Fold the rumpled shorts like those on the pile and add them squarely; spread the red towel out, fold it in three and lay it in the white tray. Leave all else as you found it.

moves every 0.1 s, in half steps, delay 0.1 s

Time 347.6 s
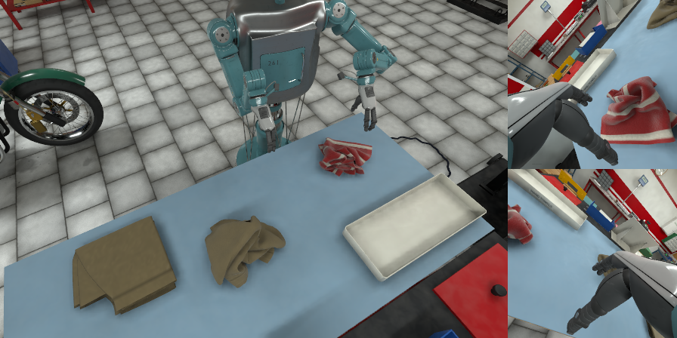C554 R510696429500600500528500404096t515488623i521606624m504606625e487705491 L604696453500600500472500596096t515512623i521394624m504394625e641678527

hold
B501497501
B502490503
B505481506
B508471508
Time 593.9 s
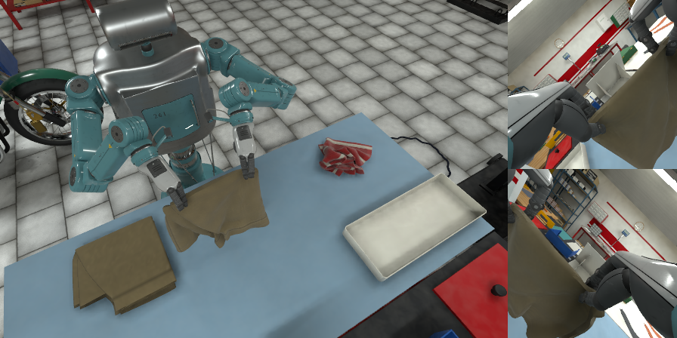C554 R450656336521594473557466426005t517529625i522548625m506548627e372669368 L493656359509594467475534591005t517471625i522451625m507452626e521657446

hold
hold
hold
hold
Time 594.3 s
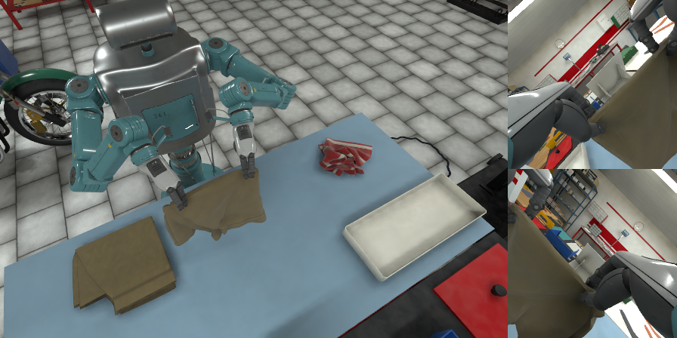C554 R450655336521594473557466426005t517529625i522548625m506548627e372668368 L493655358509594467475534591005t517471625i522451625m507452626e521656446

hold
hold
hold
hold
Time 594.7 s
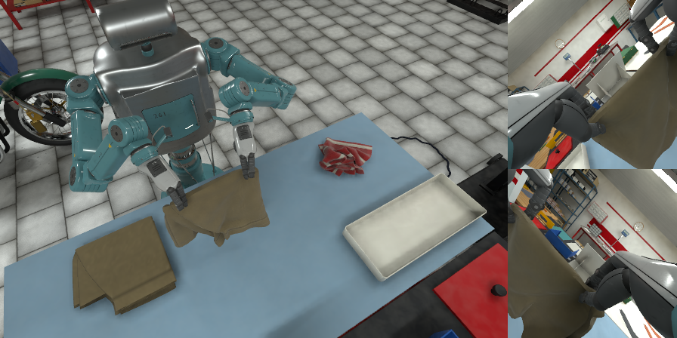C554 R450656336521594473557466426005t517529625i522548625m506548627e372668368 L493655358509594467475534591005t517471625i522451625m507452626e521657446

hold
hold
hold
hold
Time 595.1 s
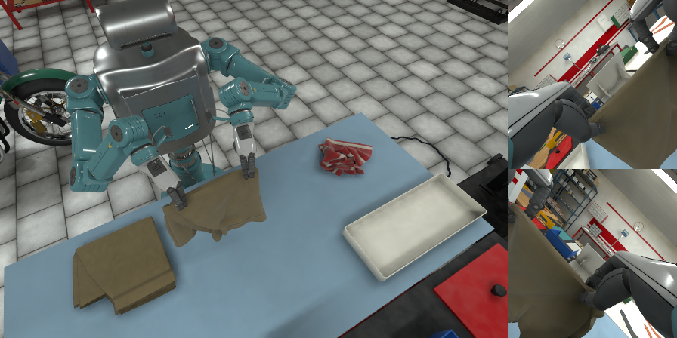C554 R450656336521594473557466426005t517529625i522548625m506548627e372668368 L493656359509594467475534591005t517471625i522451625m507452626e521657446

hold
hold
hold
hold
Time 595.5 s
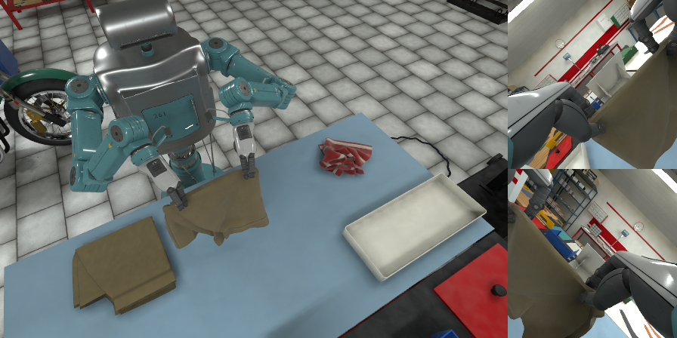C554 R450656336521594473557466426005t517529625i522548625m506548627e372668368 L493656358509594467475534591005t517471625i522451625m507452626e521657446

hold
hold
hold
hold
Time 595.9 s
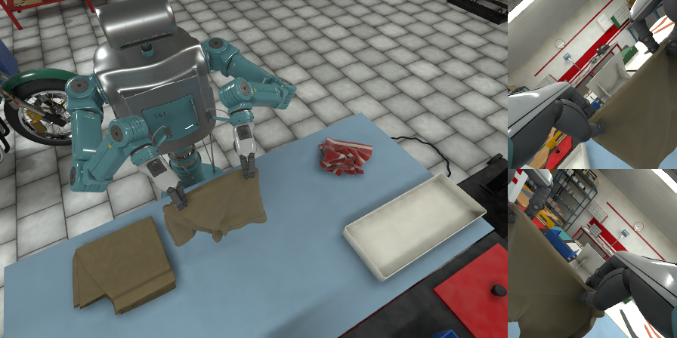C554 R450656336521594473557466426005t517529625i522548625m506548627e372668368 L493656358509594467475534591005t517471625i522451625m507452626e521657446

hold
hold
hold
hold
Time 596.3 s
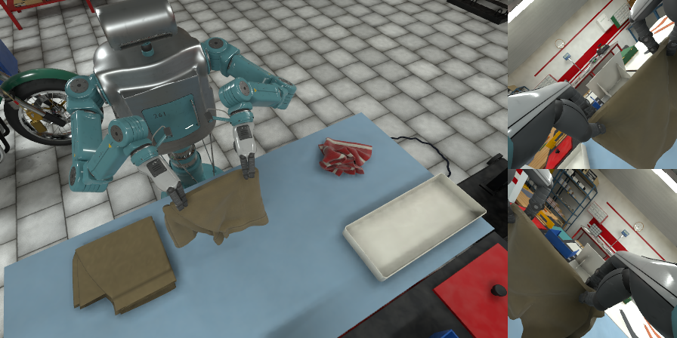C554 R450656336521594473557466426005t517529625i522548625m506548627e372668368 L493656358509594467475534591005t517471625i522451625m507452626e521657446

hold
hold
hold
B500496500
